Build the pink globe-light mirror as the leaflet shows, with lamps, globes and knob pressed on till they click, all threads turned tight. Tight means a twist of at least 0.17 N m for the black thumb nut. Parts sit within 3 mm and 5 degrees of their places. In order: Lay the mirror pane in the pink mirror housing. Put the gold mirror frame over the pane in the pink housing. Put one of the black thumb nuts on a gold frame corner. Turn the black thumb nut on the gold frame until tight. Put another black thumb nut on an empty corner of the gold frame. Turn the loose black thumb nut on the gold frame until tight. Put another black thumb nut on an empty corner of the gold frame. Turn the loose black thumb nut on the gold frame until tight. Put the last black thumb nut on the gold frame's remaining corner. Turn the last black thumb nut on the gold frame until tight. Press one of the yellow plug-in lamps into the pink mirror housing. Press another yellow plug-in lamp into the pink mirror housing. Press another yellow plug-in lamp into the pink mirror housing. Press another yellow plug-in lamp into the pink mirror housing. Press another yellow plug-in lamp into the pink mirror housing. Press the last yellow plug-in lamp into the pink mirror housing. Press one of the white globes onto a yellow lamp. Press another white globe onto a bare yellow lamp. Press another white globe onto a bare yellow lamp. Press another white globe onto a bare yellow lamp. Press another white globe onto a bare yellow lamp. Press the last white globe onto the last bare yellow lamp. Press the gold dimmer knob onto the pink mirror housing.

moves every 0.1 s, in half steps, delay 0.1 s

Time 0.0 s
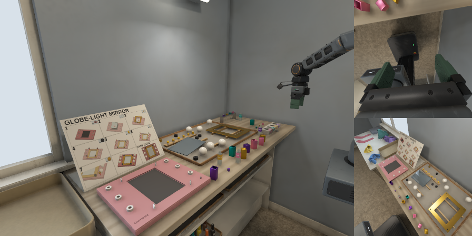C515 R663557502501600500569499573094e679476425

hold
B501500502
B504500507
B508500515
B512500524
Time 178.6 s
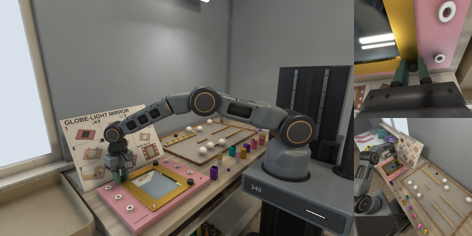C515 R442606417499600500424499434024e522528411

R500500500500612500500
R500500500500612500500
R500500500500612498500
R500500500500614498500
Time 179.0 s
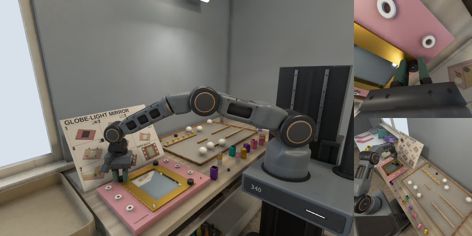C515 R442606417499600501402499519024e522528411

R500500500500614498500
R500500500500612498500
R500500500500612498500
R500500500500612498500
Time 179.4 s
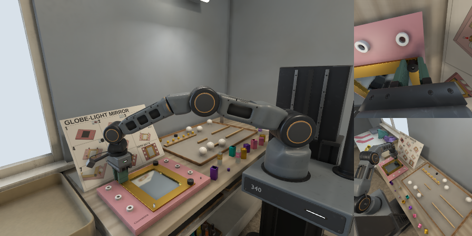C515 R442606417500600501437499578024e522529411

R500500500500612498500
R500500500500612500500
R500500500500614500500
R500500500500614500500
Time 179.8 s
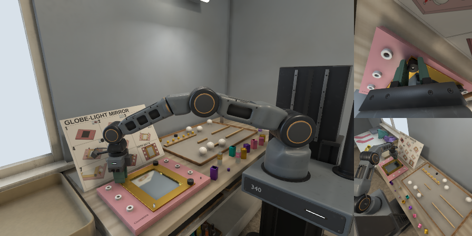C515 R442606417500600501522499597024e522529411

R500500500500614498500
R500500500500614498500
R500500500500614500500
R500500500500614500500
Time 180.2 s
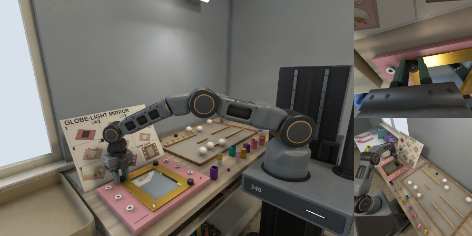C515 R442606417501600500586499552025e522530411

R500500500500608498500
R500500500500570498500
hold
R500500500502508500500
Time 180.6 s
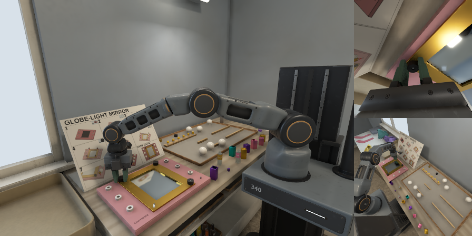C515 R442606417501600499600499504024e522530411

hold
R500500500500502500500
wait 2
R500500500500530500500
R500500500500554500500
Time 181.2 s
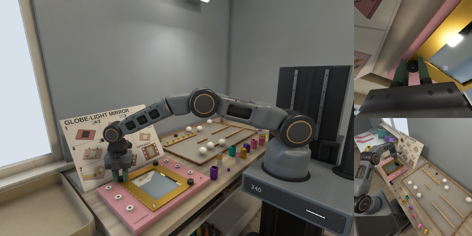C515 R442606417501600500600499501024e522530411

R500500500500544500500
hold
hold
hold
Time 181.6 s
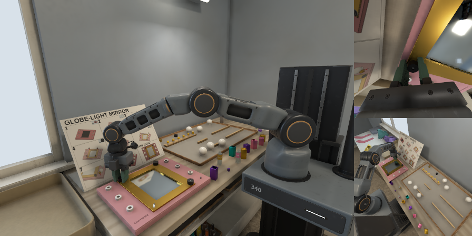C515 R442606417500600499597499477024e522529411

R500500500500546500500
R500500500500592498500
R500500500500614498500
R500500500500616498500
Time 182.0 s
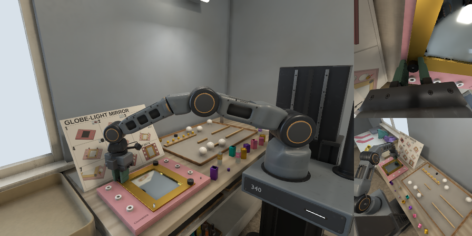C515 R442606417500600499581499441025e522529411

R500500500500616498500
R500500500500608498500
R500500500500572498500
hold
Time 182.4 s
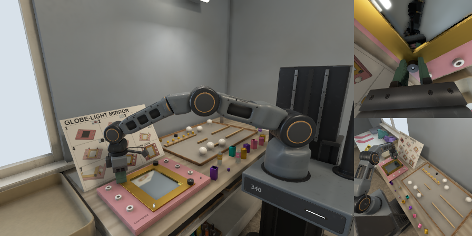C515 R442607417499600500517500401024e522529411

hold
hold
R500500502500502500510
hold
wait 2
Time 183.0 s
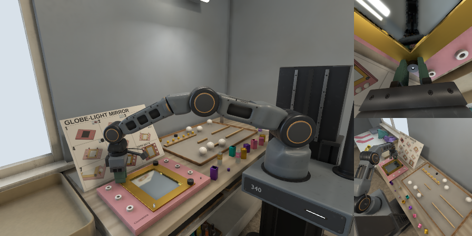C515 R442607417500600500512500401024e522529411

hold
hold
hold
hold
R500472498500500500506
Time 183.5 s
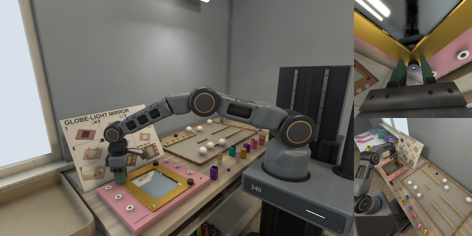C515 R442607417500600500511500401034e522529411

R500442498
R500412500
R502404500
R500414500
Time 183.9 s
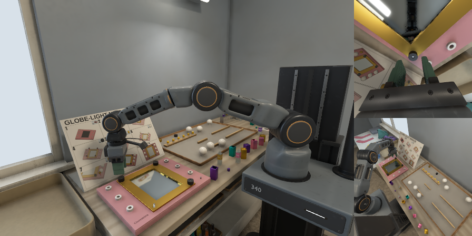C515 R442591417499600500511500401040e525522411

R500440500
R500470500
hold
hold
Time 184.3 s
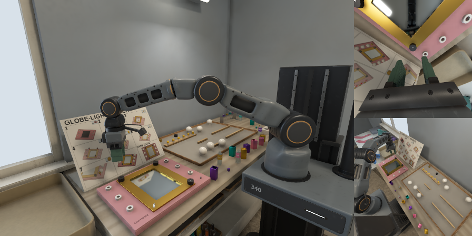C515 R442583417500600500511500401040e526520411

hold
B496500500
B483500501
B467500501
B457500496
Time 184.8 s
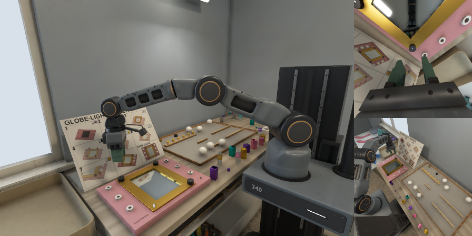C515 R444583416500600500512500401040e528520412

B457501492
B467501492
B483501493
hold
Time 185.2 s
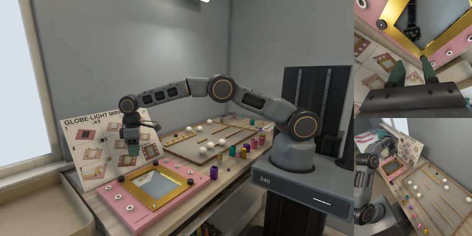C515 R457583429500600499513500401040e541520424

hold
hold
hold
hold
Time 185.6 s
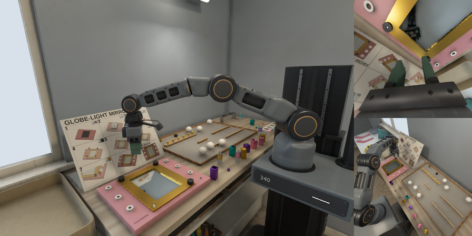C515 R457583430500600500512500401040e540520425

hold
hold
hold
hold
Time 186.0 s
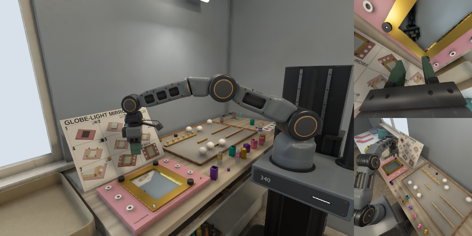C515 R457583430500600500512500401040e540520425

R510500517502488498500 B500500500
R519500538504476498500
R531498561506462495500
R539500577505454494500
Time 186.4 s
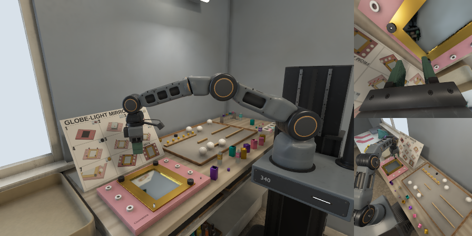C515 R459583433501600501520501402040e541518426

R542500585507448493500
R544500589507444493500
R544498589507442493500
R544500589507444491500
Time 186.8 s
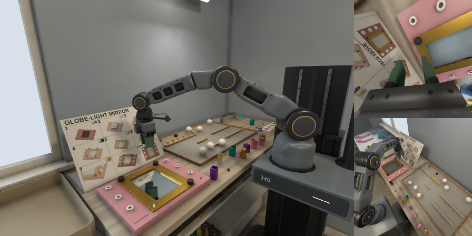C515 R469583452504600507558503419040e547510434

R544500589509444491500
R544500591509444493500
R542498591510444495500
R540500591510444495500
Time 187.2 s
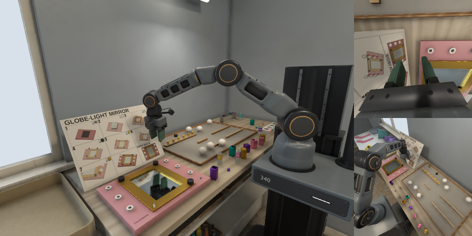C515 R478583471505599515586503449040e552505440

R536500591510444495500
R532498592510444495500
R530500592510444497500
R528500592510442499500
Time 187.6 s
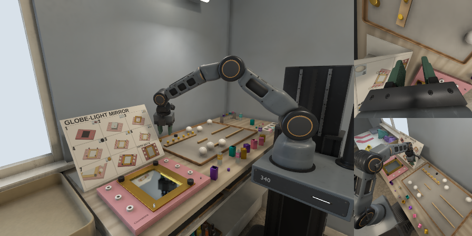C515 R485583490501597523599502487040e557503446

R526498592510442501500
R522498592510444501500
R520500593510444503500
R518502595510444503500
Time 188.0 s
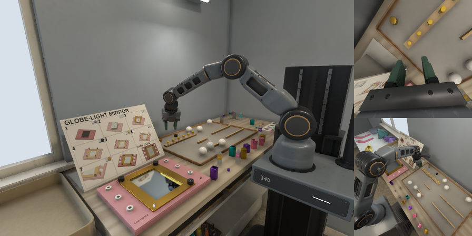C515 R490583507491596527597502523040e561502452

R519506599510446503500
R519514599510450503500
R520526595508460503500
R520536587506470501500
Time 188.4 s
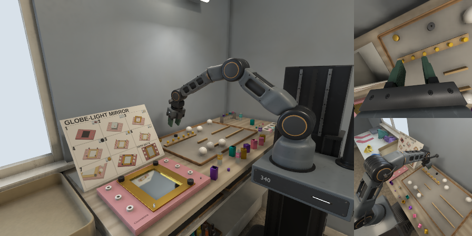C515 R495585529477593528579501561040e564508464

R517548579504482502500
R516554569
R513548555502498500500
R509534539
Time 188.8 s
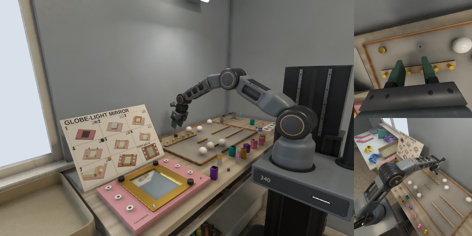C515 R499595545474593527572500569040e564519473

R504518520
R503506506
hold
hold
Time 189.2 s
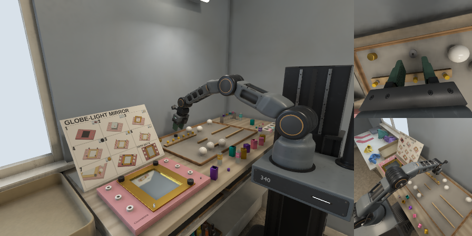C515 R500598549474593528572500569040e564522475

hold
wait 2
R483502516
R470506529
R474520526
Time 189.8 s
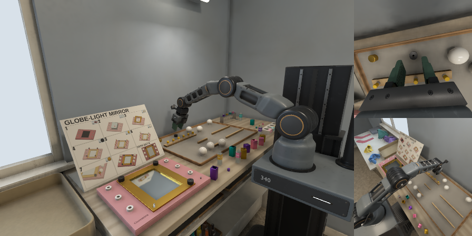C515 R497599552474593528572500569040e562528477

R487530513
R496536504
R498538502
R500536500
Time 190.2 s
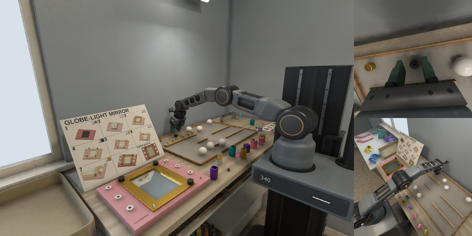C515 R495605554474593528572500569040e561535478

R500532500
R500528500
R500520500
R500510500
